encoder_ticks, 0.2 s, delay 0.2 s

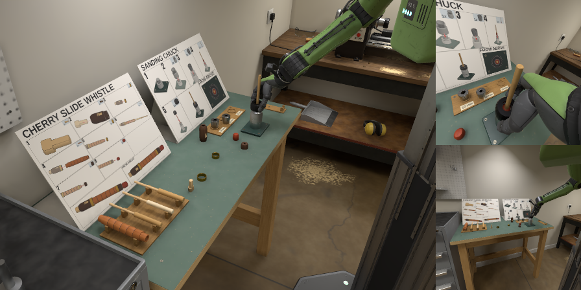R joints -40 52 105 -58 136, 277 -495 103, 37 7 -93, -1 -100 -8, 57, tips 15 10 124, 23 83 126, 6 83 126, -10 41 65. Torso joints 943. Base. Camera 687 692 741, -18 -82 -55, -98 20 2
1595,2642,3238,1388,3592,57,15,10,124,23,83,126,6,83,126,-10,41,65,943,0,0,2048

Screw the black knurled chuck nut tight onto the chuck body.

1485,2783,3088,1921,3348,45,15,13,124,23,75,126,7,73,126,-10,40,66,943,0,0,2048
